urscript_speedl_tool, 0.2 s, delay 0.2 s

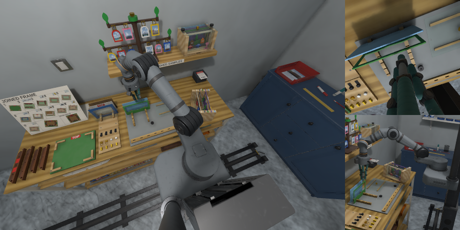R -263 681 575, 1 100 0, 74 0 68, 21. Camera 863, 0 84 54, 100 0 0

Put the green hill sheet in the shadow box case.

speedl(in_tool([0.015, -0.015, 0.036, 0.01, -0.01, -0.09]), a=5)
rq_move(213)
